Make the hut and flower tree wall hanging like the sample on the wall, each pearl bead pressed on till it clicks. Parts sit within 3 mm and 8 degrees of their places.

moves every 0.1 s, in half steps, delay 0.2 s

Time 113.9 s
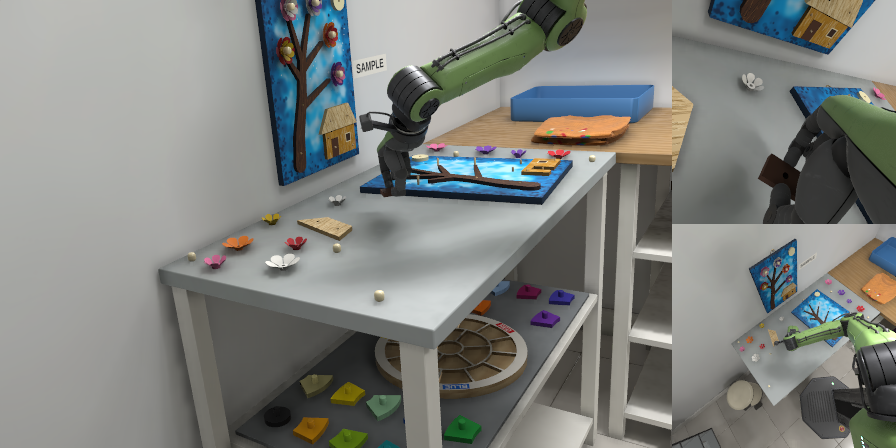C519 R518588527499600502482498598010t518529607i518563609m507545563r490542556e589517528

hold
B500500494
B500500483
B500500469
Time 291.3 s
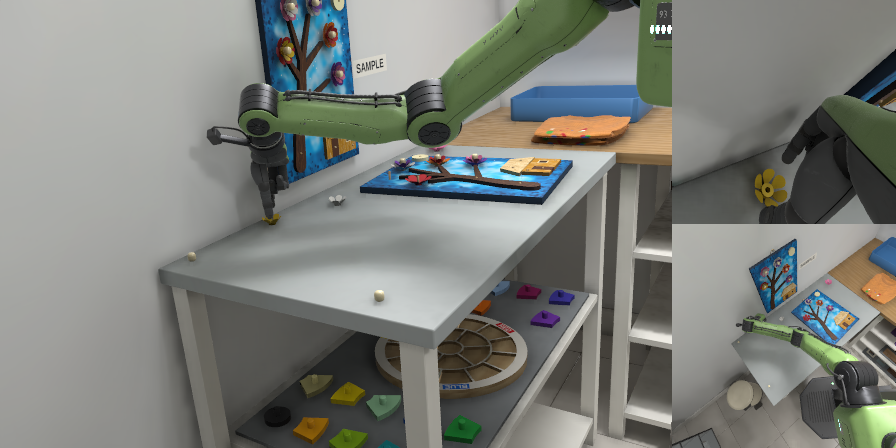C519 R460592537500600499498501600030t515515624i515578625m506544574r490540566e535551513

R502508499500498500500
hold
R500500500
Rt500505500i500497500
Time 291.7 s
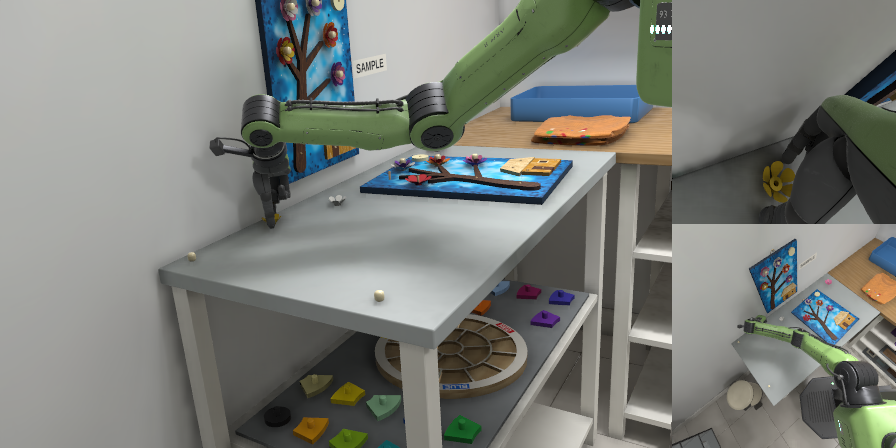C519 R460595537500600499497501600030t515515624i515578625m506544574r490540566e536552513

Rt500506500i500496500
Ri500496500
Rt500505500i500496500
Rt500504500i500496500
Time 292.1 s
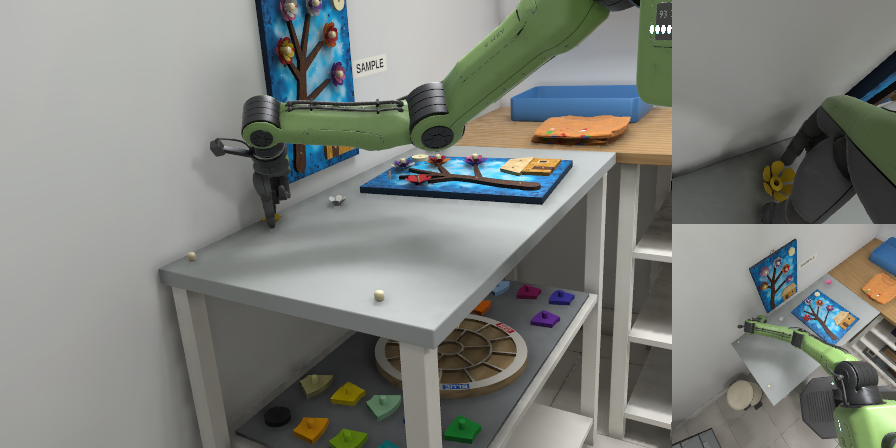C519 R460596537500600499496501600026t515519624i515575625m506544574r490540566e536552513

Rt500504500i500496500
Rt500504500i500496500
Rt500505500i500496500
Rt500501500i500500501
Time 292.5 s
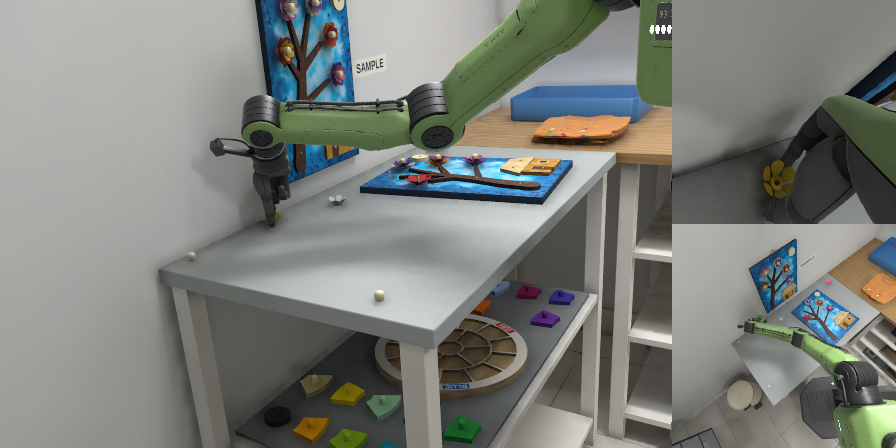C519 R460596537500600499496501600018t515524625i515571625m506544574r490540566e536552513

Rt500501500i500499500m500500499r500500499
Rt500503499i500496499m500500498r500500498
hold
Rm500500498
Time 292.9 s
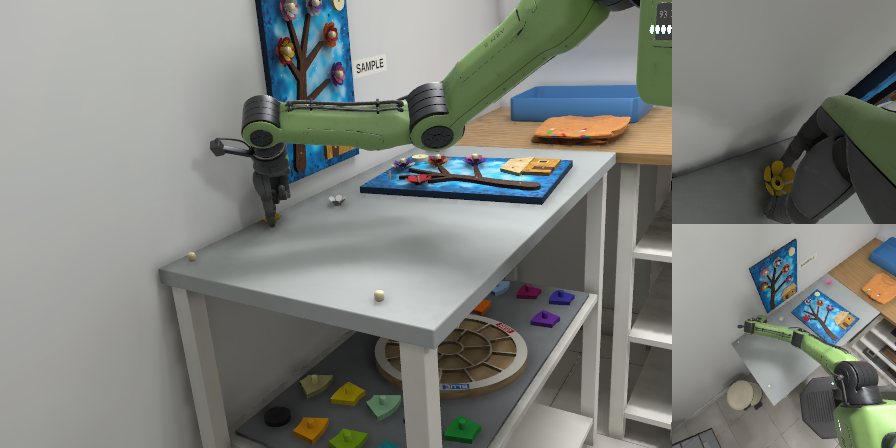C519 R460596537500600499496501600017t515525625i515571626m506544574r490540565e536552513

hold
hold
Rr500500499
hold
R499498498
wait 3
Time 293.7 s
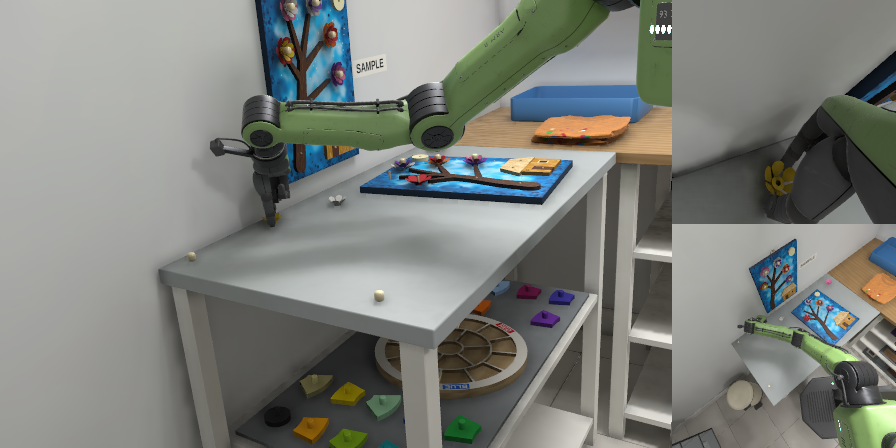C519 R460595537500600499496501600015t515526624i515569625m507544571r490540563e536552513

R503490496500504500500
R506478490500508500500
R512464471499508498500
R516458449496506497500
R510472436495492496500
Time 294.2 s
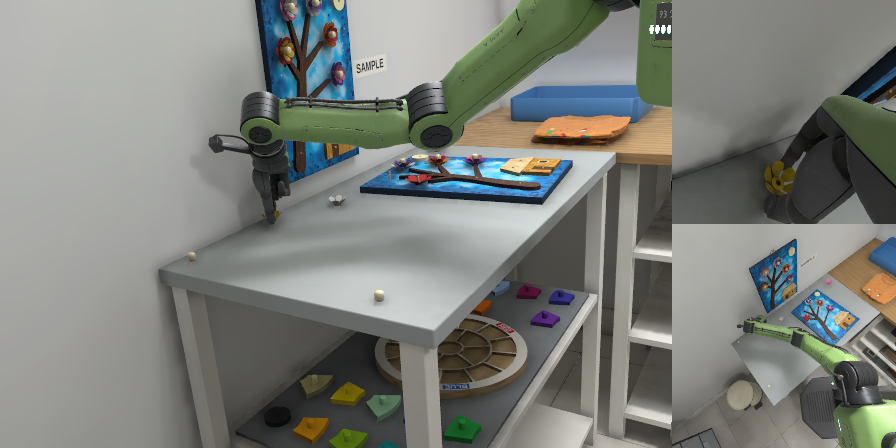C519 R461593536500600499499501600015t515526624i515569625m507544571r490540563e536551512

R499492433494476497500
R493506436494468497500
R491506439494466497500
R493506438495466496500
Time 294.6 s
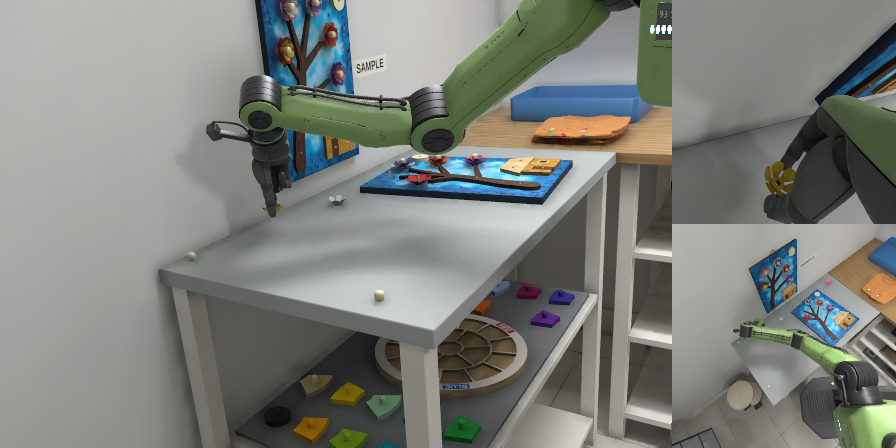C519 R462588523502600496493504600015t515526624i515569625m507544571r490540563e536554510

R493506438496466497500
R495506439495466498500
R495502439497466499500
R497500438497466499500
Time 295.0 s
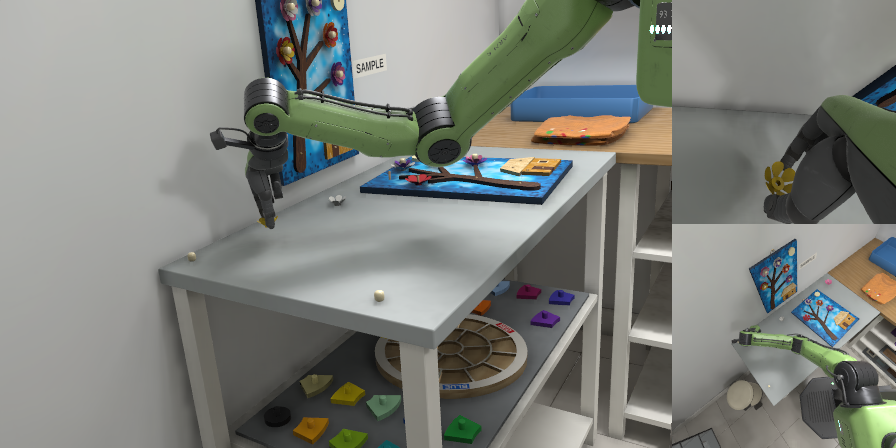C519 R461589511506600493469508595015t515526624i515569625m507544571r490540563e537558505

R500500439497466499500
R502500438498466501500
R502498440498466501500
R505496441498466501500
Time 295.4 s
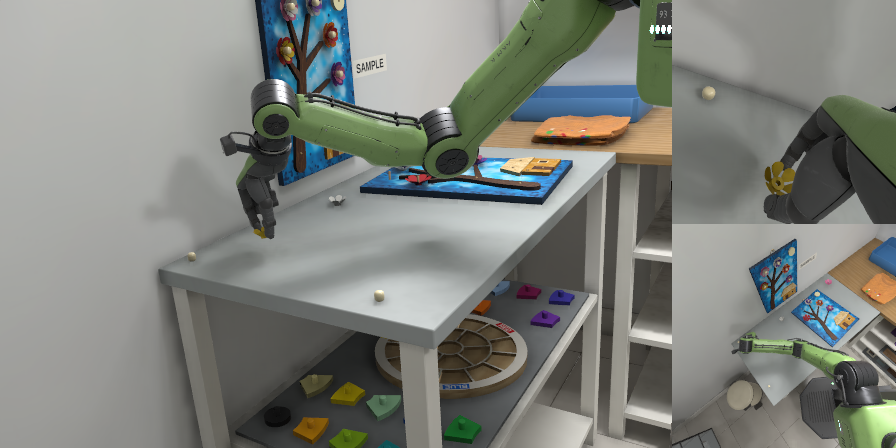C519 R461589499508599493449510585015t515526624i515569625m507544571r490540563e539561501

R504494439499466503500
R507494440499466503500
R508492442499466503500
R508490442500466504500
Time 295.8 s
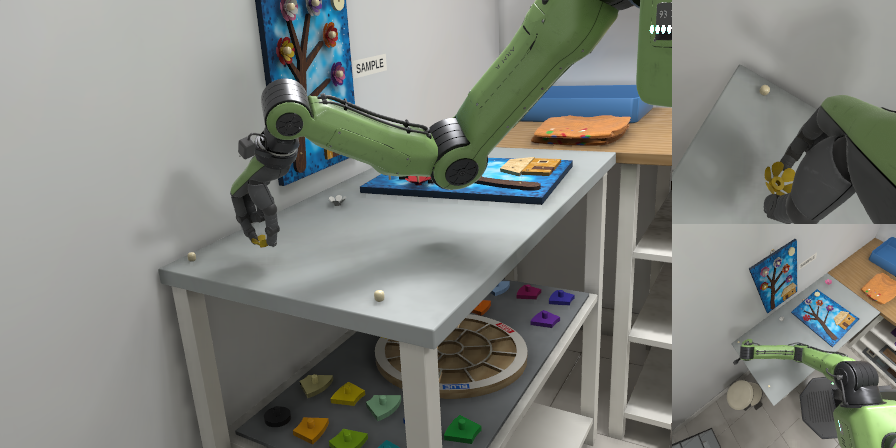C519 R462589487509599494429511570015t515526624i515569625m507544571r490540563e541565496

R511490443501466506500
R512488442501466506500
R513486443501466506500
R513484443502466508500
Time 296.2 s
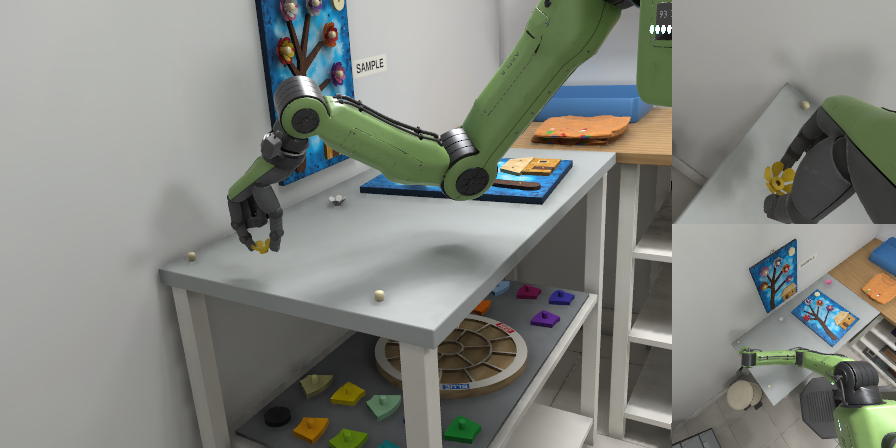C519 R464586474507600497412508546015t515526624i515569625m507544571r490540563e543568491

R514484450502470508500
R510490468500482504500
R504496487
hold
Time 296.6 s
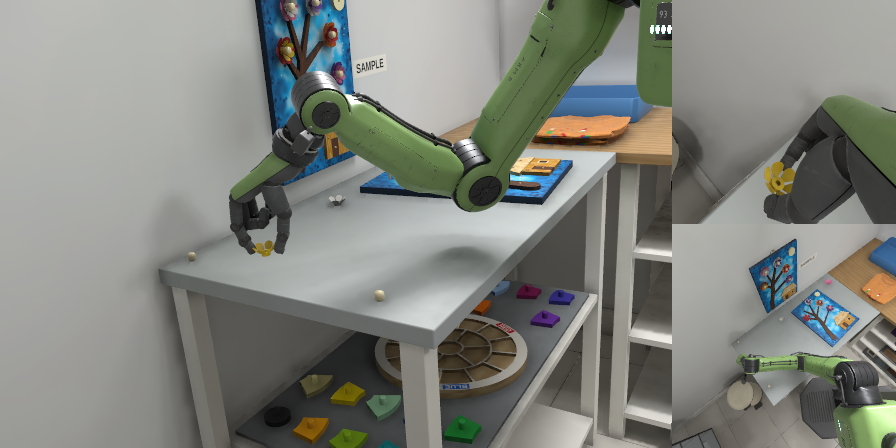C519 R466584464502600499404502526015t515526624i515569625m507544571r490540563e546572486

hold
B500500498
B500500491
B500500479
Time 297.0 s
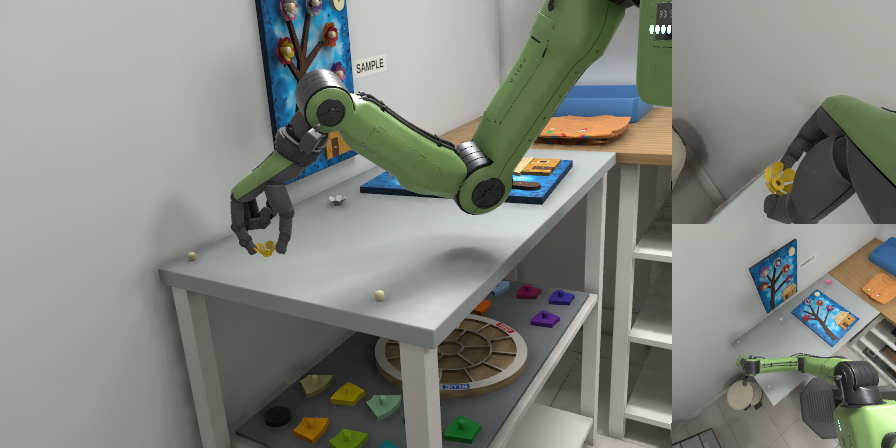C519 R467583461501600499402501521015t515526624i515569625m507544571r490540563e547572485

B500500467
B500500456
R501500502 B500500447
R501500502 B500500439
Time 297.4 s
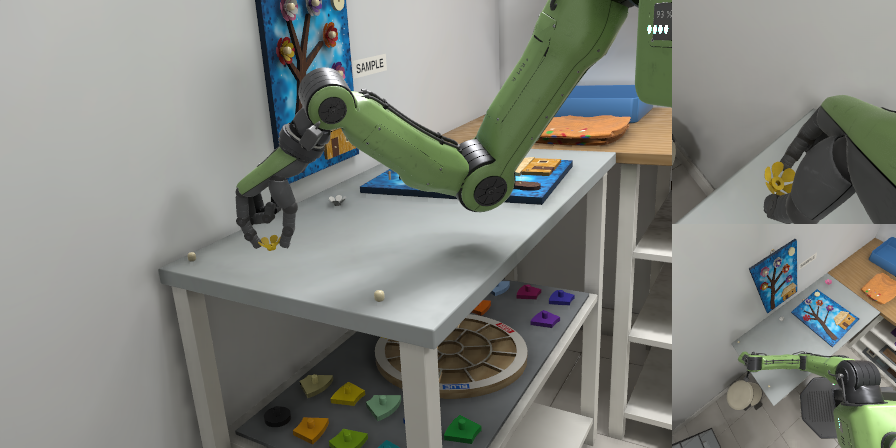C519 R468583469501600499404501527015t515526624i515569625m507544571r490540563e549572489

B500500432
R501500502 B500500427
B500500423
B500500420
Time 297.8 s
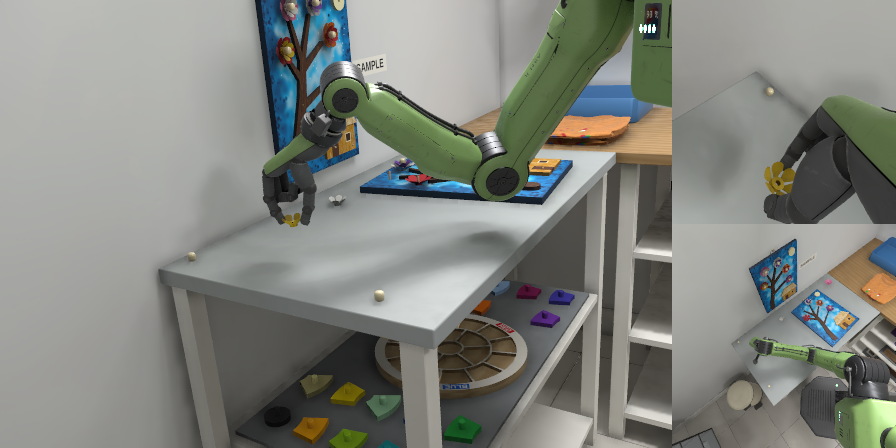C519 R476583496501600499410501543015t515526624i515569625m507544571r490540563e559572501

R501498501500500500500 B500500419
B500500420
B500500422
R500500500 B500500427
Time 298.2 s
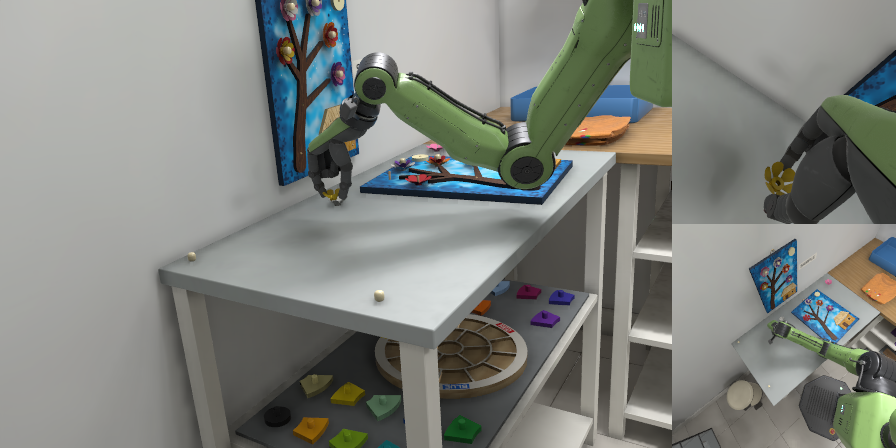C519 R493583528501600499422501563015t515526624i515569625m507544571r490540563e576572514

B500500432
R498500499 B500500439
B500500447
B500500457
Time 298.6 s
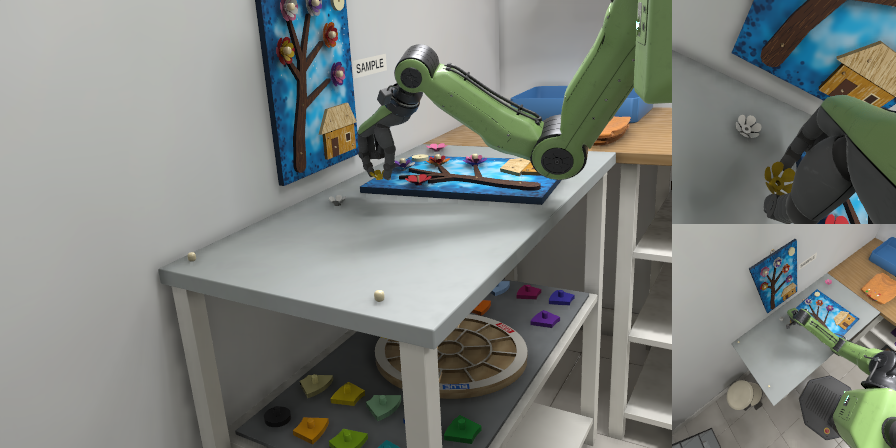C519 R516583554501600499438501579015t515526624i515569625m507544571r490540563e593572523

B500500467
B500500478
R498500499 B500500490
hold
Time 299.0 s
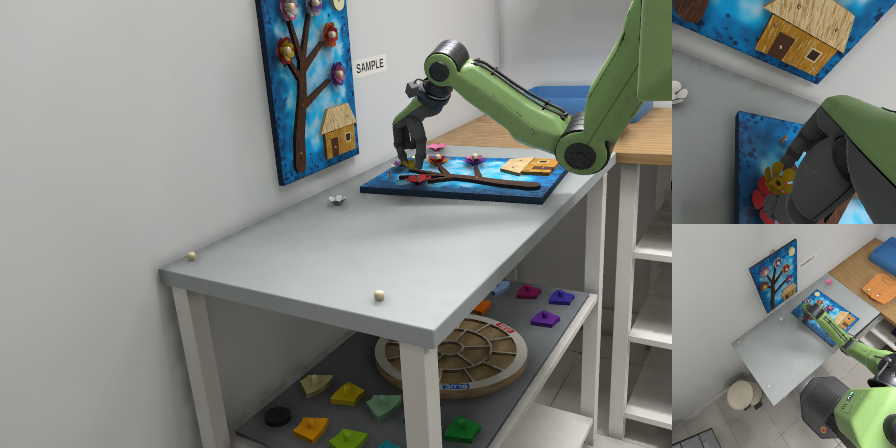C519 R532583567500600499449501586015t515526624i515569625m507544571r490540563e605572525

R499498498
hold
R500500500
hold
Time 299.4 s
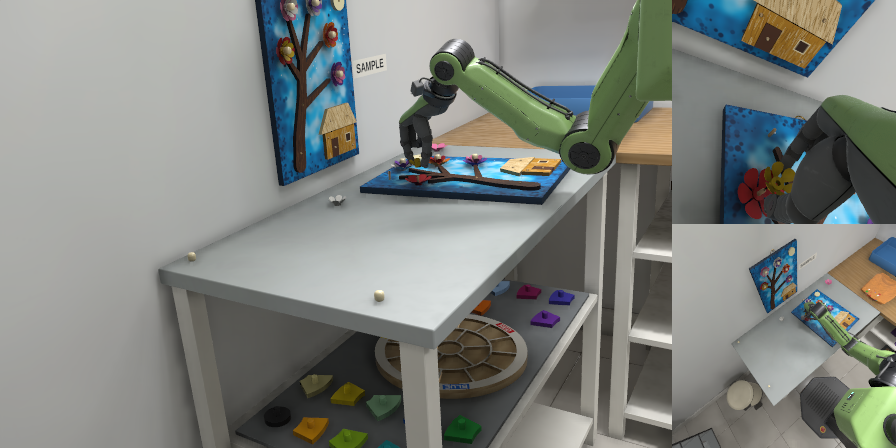C519 R534583569500600499451501587015t515526624i515569625m507544571r490540563e606572526

R500500500
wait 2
R500510498499504504500
R499518496497506505500
R499518496497504503500
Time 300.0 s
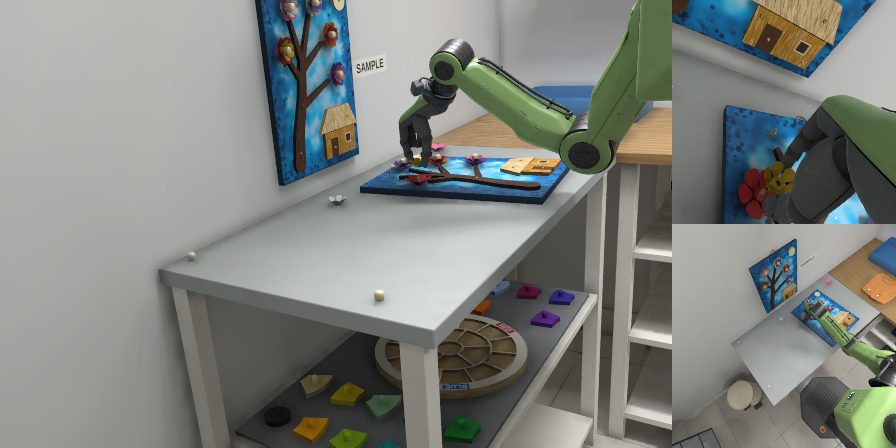C519 R534583569500600499451501587015t515526624i515569625m507544571r490540563e606572526

R499512498
R500506500
hold
hold
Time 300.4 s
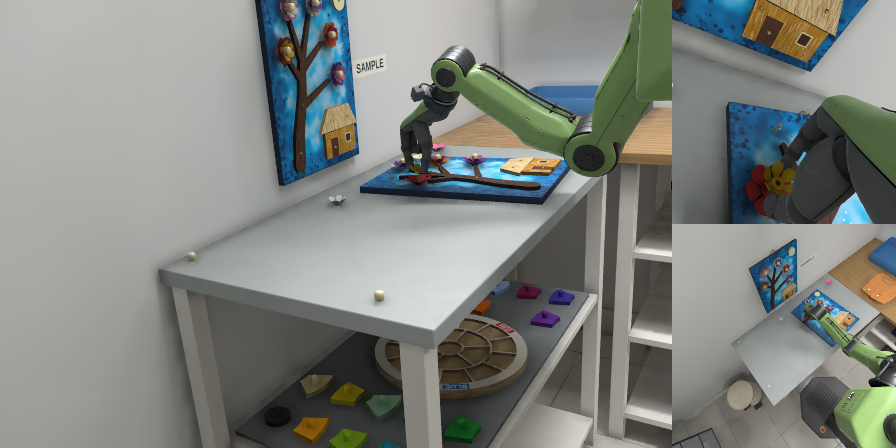C519 R534586568498600497453502588015t515526624i515569625m507544571r490540563e607573524

R500500500
hold
R500506500e500506500
R500514500e500514500
R500514500e500516500
hold
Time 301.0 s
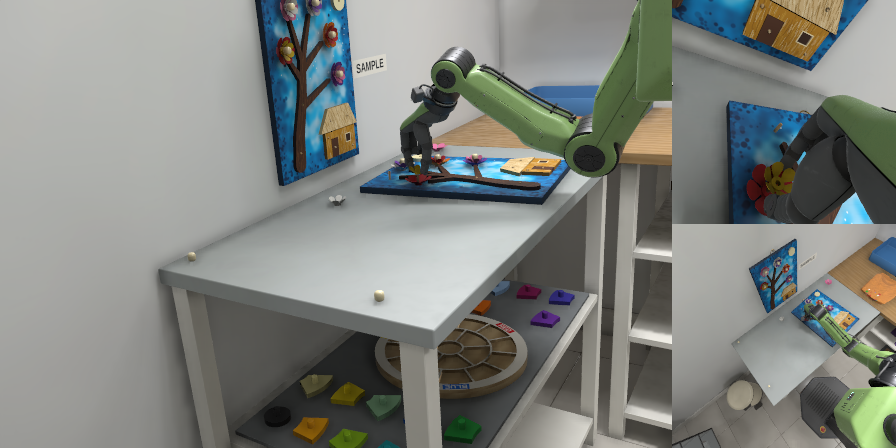C519 R534587568498600497453502588015t515526624i515569625m507544571r490540563e608573524

R500500500t500502500
hold
hold
Rt500503501i500497501m500500503r500500503
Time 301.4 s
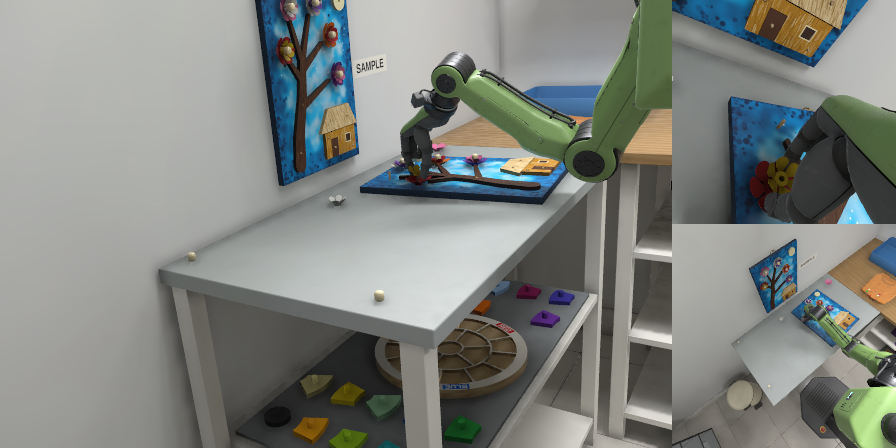C519 R534588568498600497453502588012t515528624i515567625m507544571r490540563e607575524

Rt500491500i500507500m500500502
Rt500486500i500511500m500500502
Rt500486500i500511500
Rt500493500
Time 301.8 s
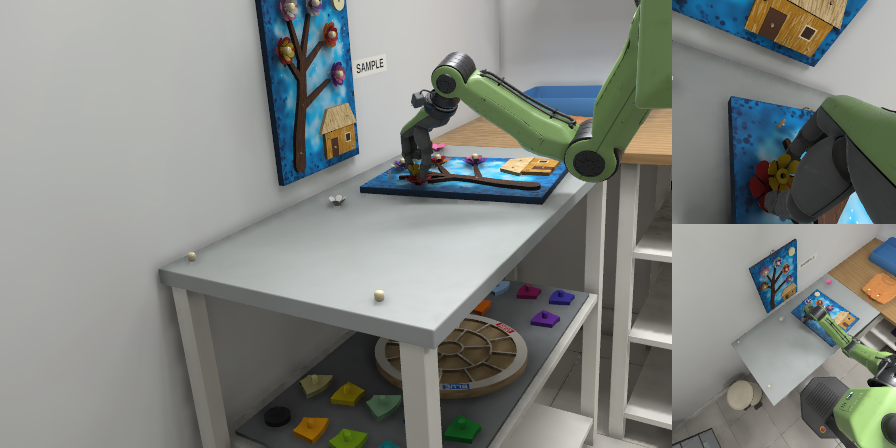C519 R534589568498600497453502588012t515528625i515568626m507544573r490540565e608575524

hold
hold
hold
hold
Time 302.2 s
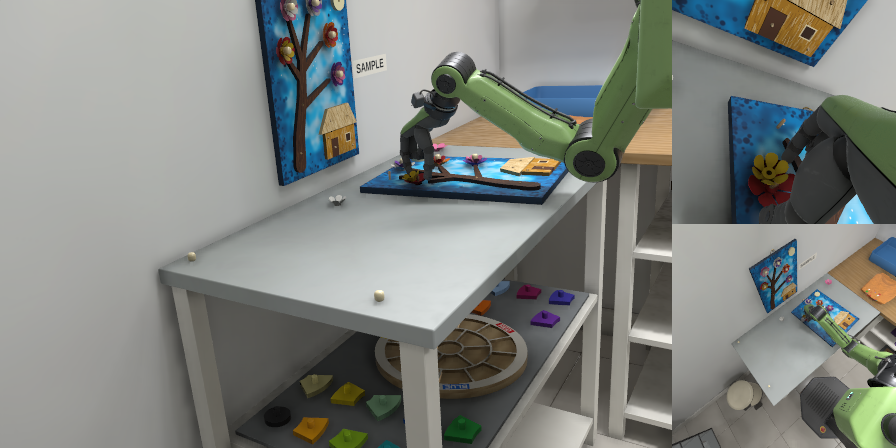C519 R534589568498600497453502588030t515515625i515578625m507544574r490540566e608575524

R500498500
R500486500e500488500
R500470500e500470500
R500456500e500458500
R500452498e500456500
R500456500e500456500
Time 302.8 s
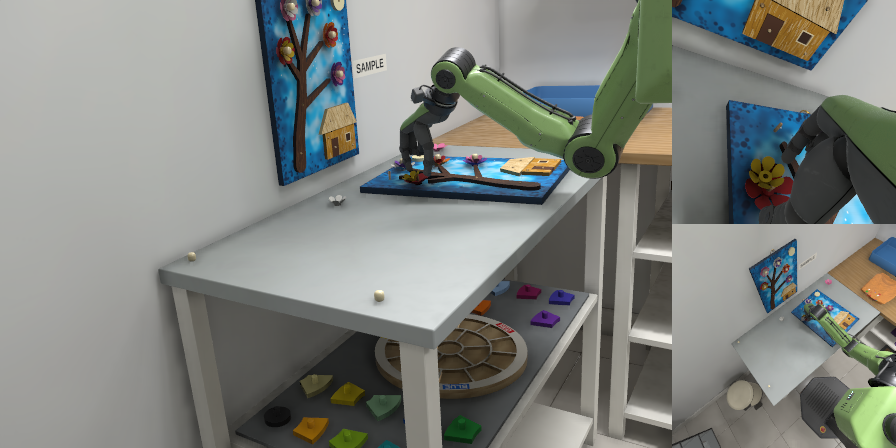C519 R534585568498600497453502588030t515515624i515578626m507544574r490540566e607573525

R500470500e502464499
R500488500
hold
hold
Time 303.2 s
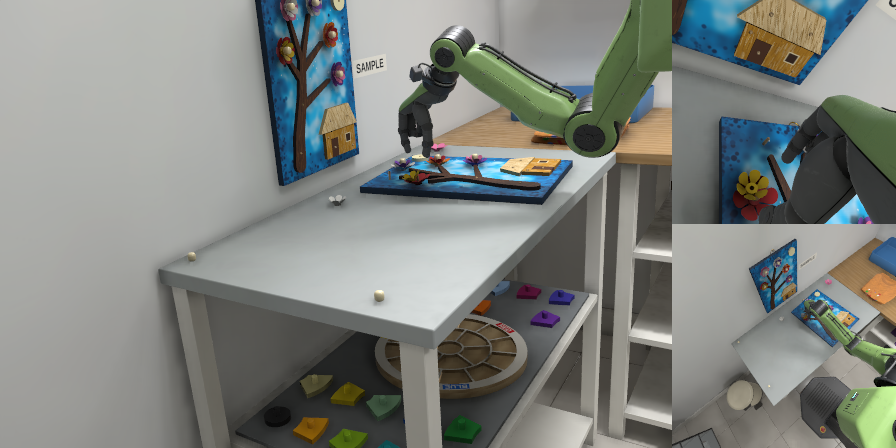C519 R534576568498600497453501588030t515515624i515578626m507544574r490540566e607563525

hold
hold
R506514462500486498500t500506500i500495500
R511530424500472498500
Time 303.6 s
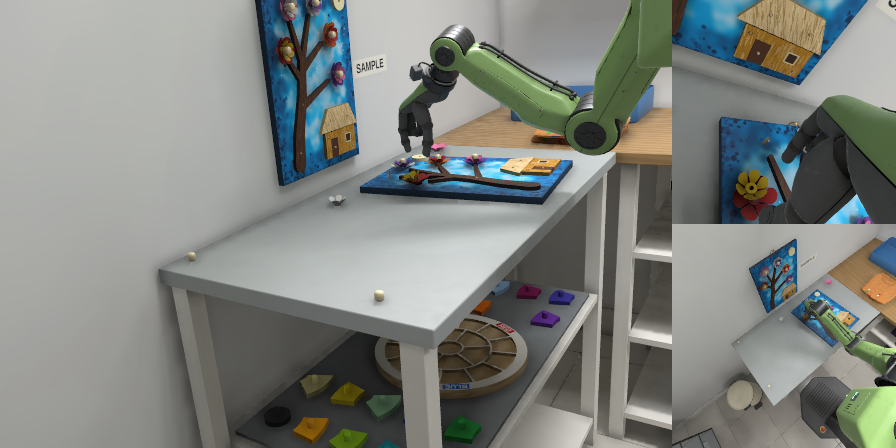C519 R534576568498600497453502588030t515515624i515578626m507544574r490540566e608563524

R518536406500466498500i500495500
R522532405502466499500t500504500i500494500
R527528404502466499500t500504500i500494500
R531522405502466499500t500504500
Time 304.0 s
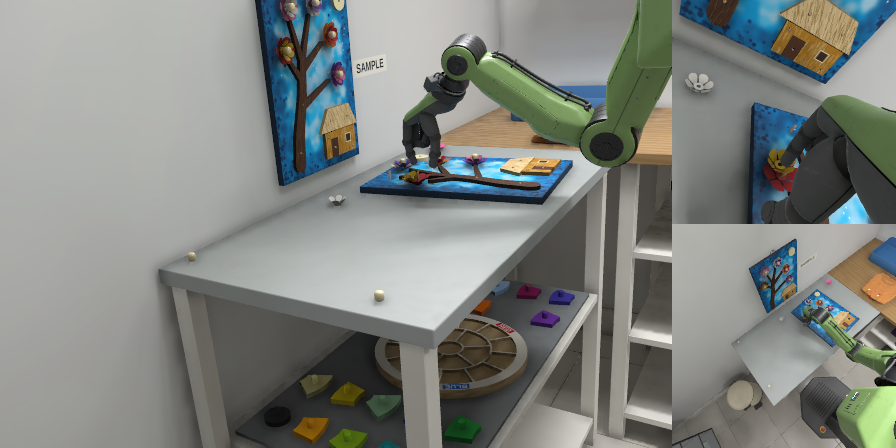C519 R536581556500600497440502580023t515520625i515574626m507544574r490540566e613568516

R535516404502468500500r500500499
R535510410501470502500r500500501
R525506442500482500500t500501500r500500501
R507502479500494500500r500500501
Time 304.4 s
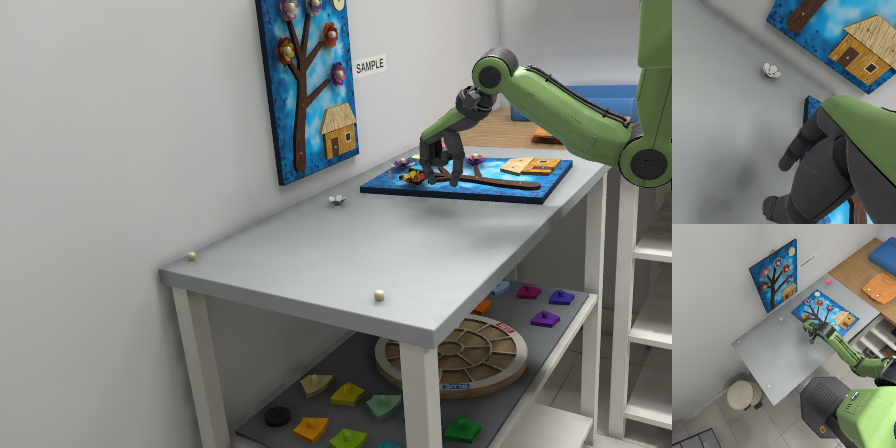C519 R543586536500600500422500562016t515525625i515568626m507544574r490540566e623574500

hold
Rr500500499
hold
hold
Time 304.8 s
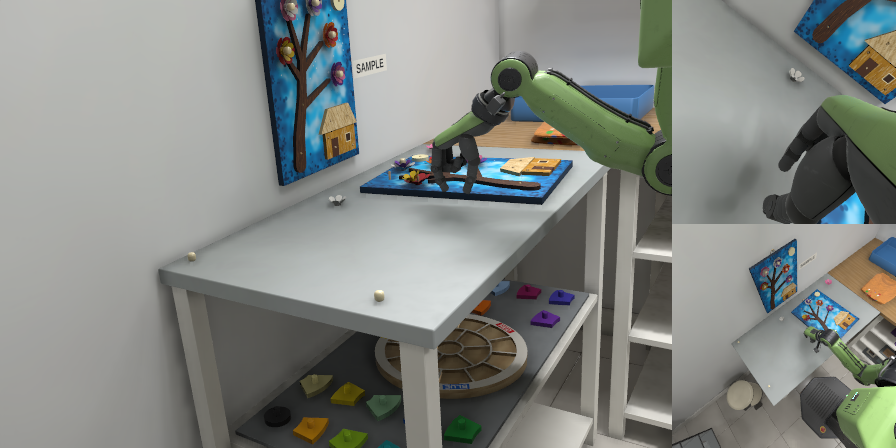C519 R546587529499600500417499556015t515525625i515568626m507544574r490540567e627575493

hold
R500500498
hold
hold
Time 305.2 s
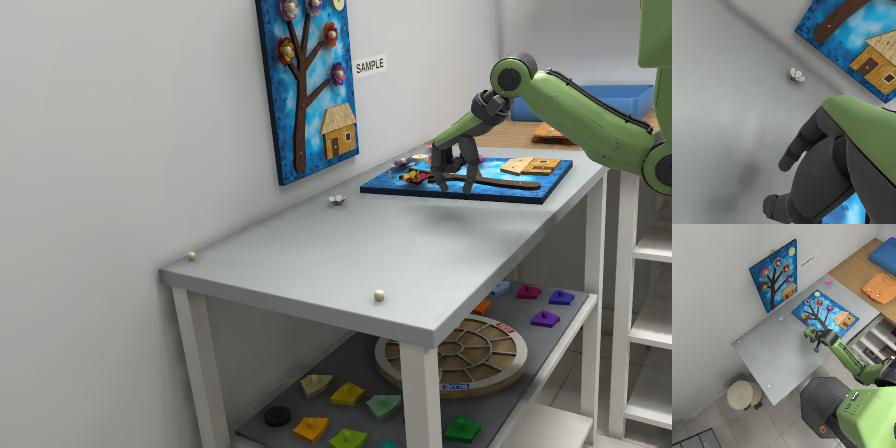C519 R546587529500600500417500556015t515525625i515568626m507544574r490540566e626575493

R500500500
hold
B500500503
B500500510
B500500521
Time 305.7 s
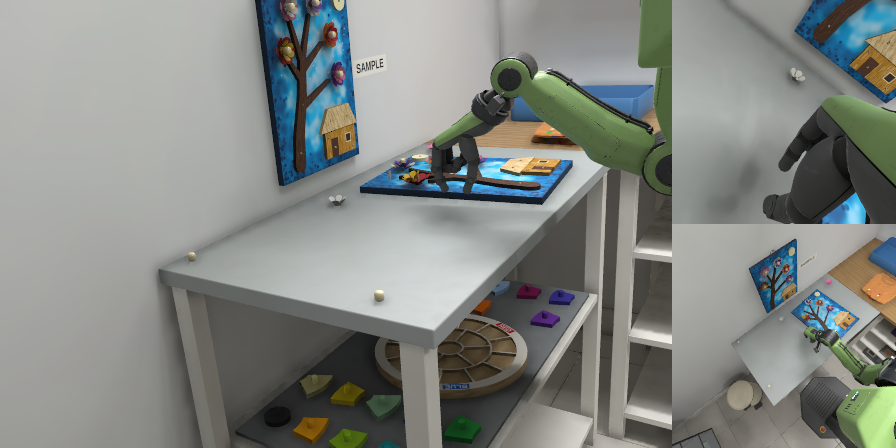C519 R546587529499600500417500556015t515525625i515568626m507544574r490540566e627575493

B500500533
R498500499 B500500544
B500500553
R499500497500498500500 B500500561
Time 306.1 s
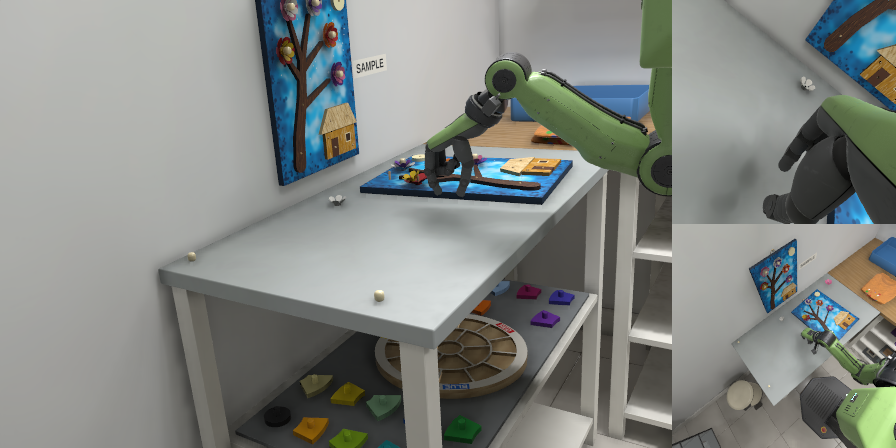C519 R542587524499600500414500551015t515525625i515568626m507544574r490540566e624575493

B500500568
B500500574
B500500578
B500500580
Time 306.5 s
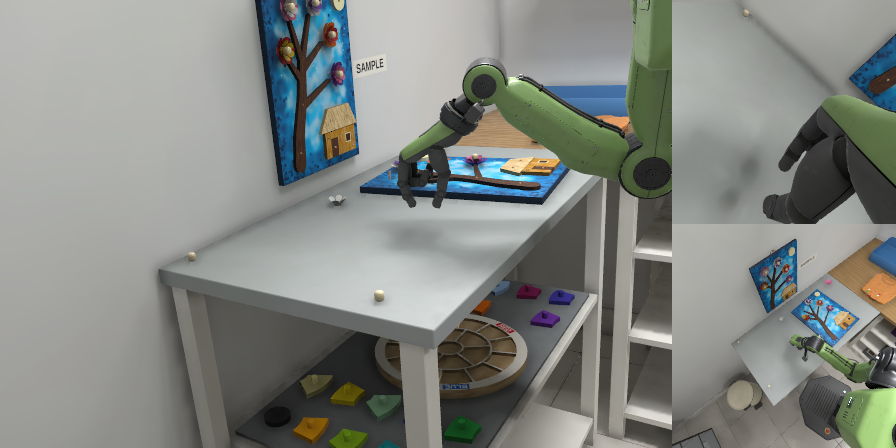C519 R528587509500600500406500534015t515525625i515568626m507544574r490540566e614575492

R498500499 B500500582
B500500581
B500500578
B500500573
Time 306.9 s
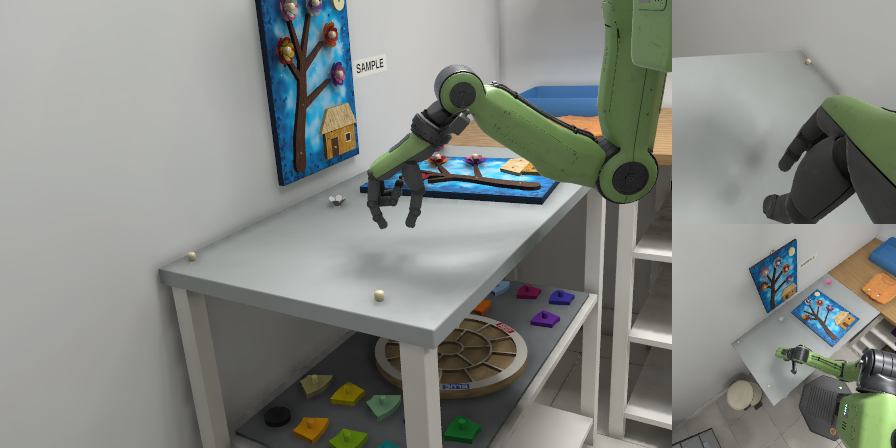C519 R516587488500600500401500515015t515525625i515568626m507544574r490540566e602575489

B500500568
R501498502 B500500561
B500500553
B500500543
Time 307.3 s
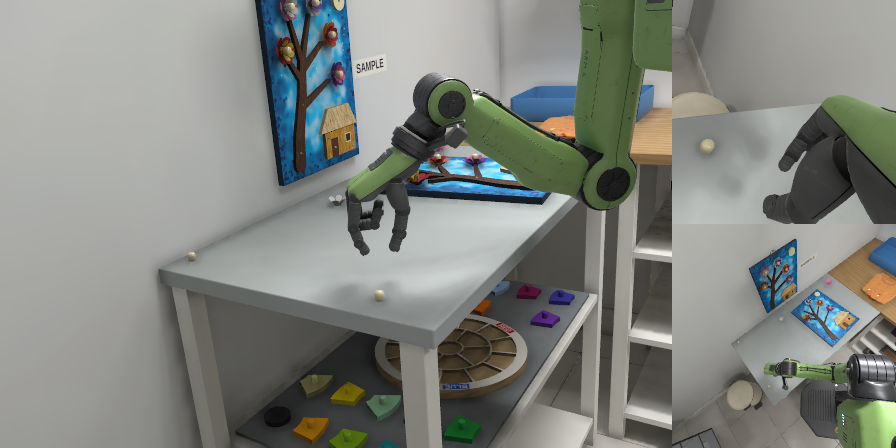C519 R506587460500600500401500490015t515525625i515568626m507544574r490540566e591575483

B500500533
B500500522
R501500502 B500500510
R501500502500502500500
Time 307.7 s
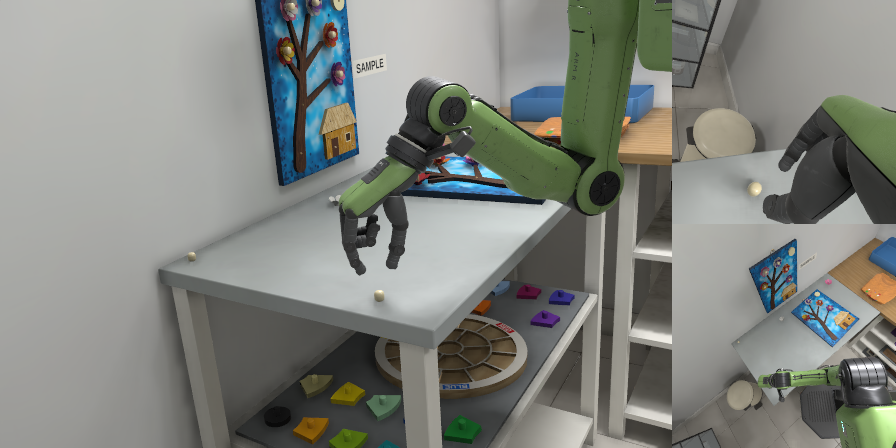C519 R505587445500600500403500476015t515525625i515568626m507544574r490540566e585575479

hold
hold
hold
R501516502
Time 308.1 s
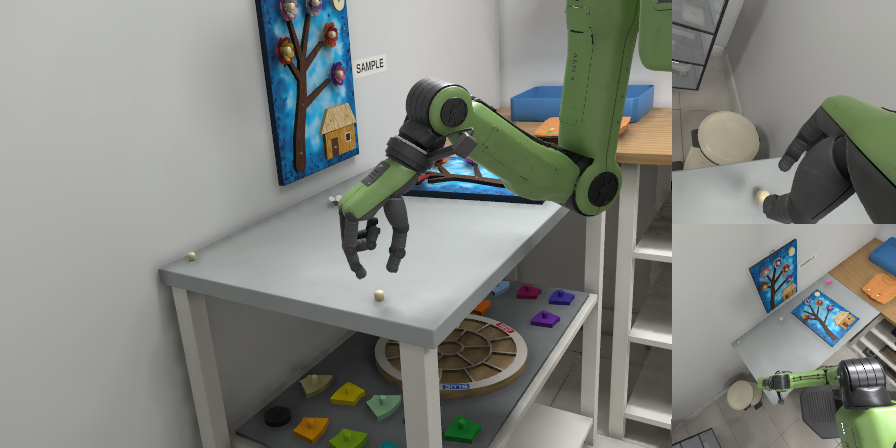C519 R505587443500600500403500475015t515525625i515568626m507544574r490540566e585575479

R503534505
R503538505
R501532502
R500524500500498500500
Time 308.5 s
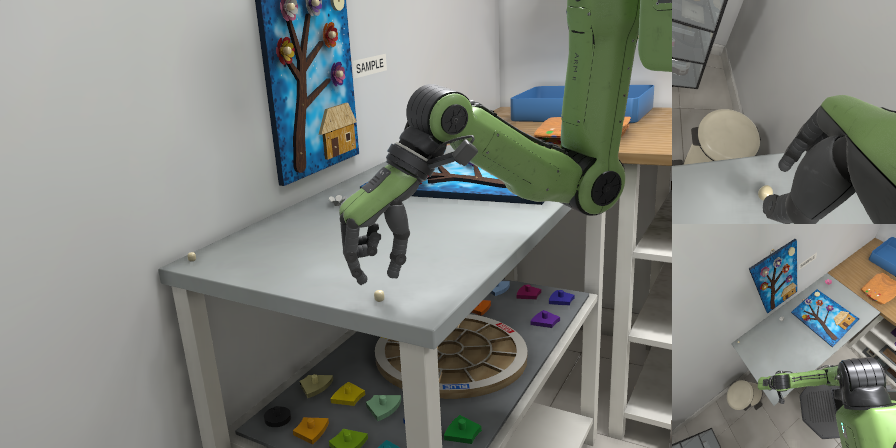C519 R505590443500600500403500475015t515525625i515568626m507544574r490540566e587575480

R499516498
R500508500
hold
R500500500
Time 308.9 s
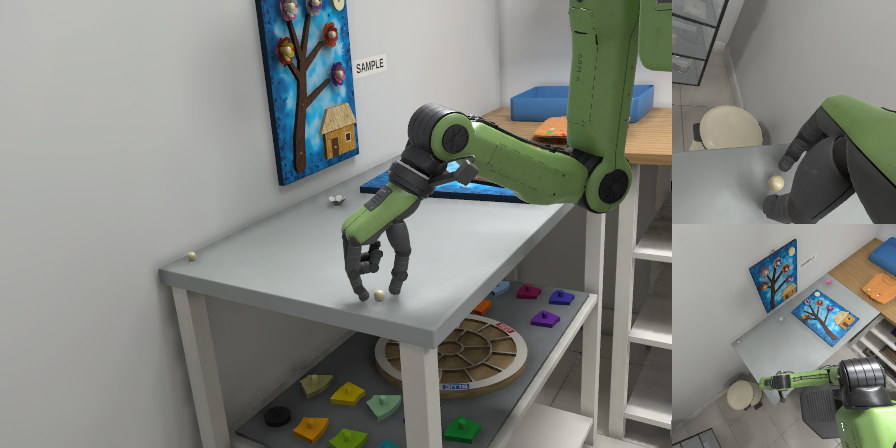C519 R505595444500600500403500475015t515525625i515568626m507544574r490540566e589575481

Rt500505500i500495500
Rt500506500
Ri500494500
Rt500505500i501494500
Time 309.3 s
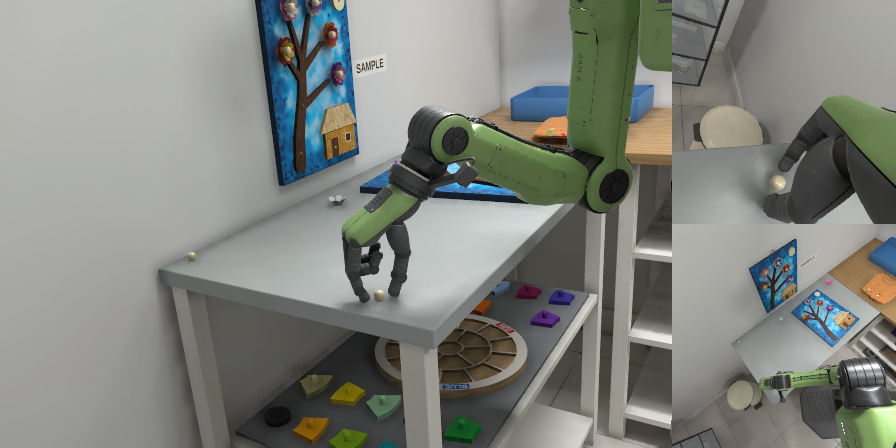C519 R505596444500600500403500475012t515528625i515566626m507544574r490540566e589575481

Rt500505500i501494500
Rt500505500i501494500
hold
Rt500503498i500496498m500500499r500500499
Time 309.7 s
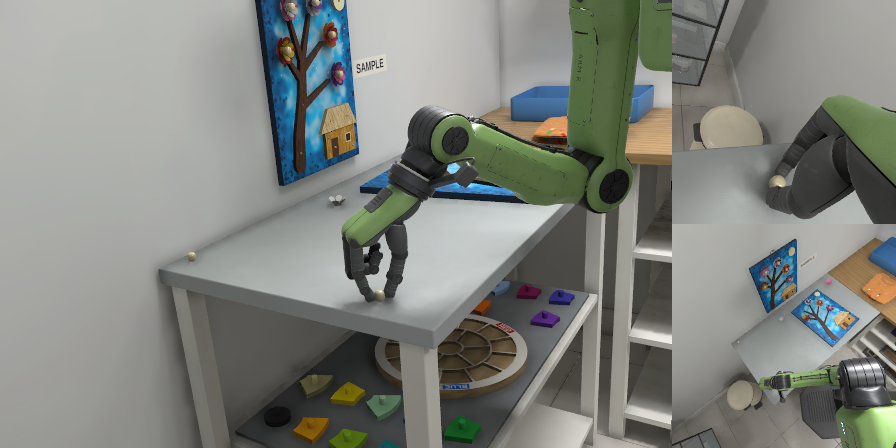C519 R505596444500600500403500475003t515533625i516559626m507544574r490540566e589575481

Rm500500498r500500498
Rm500500497r500500497
Rt500503499
hold
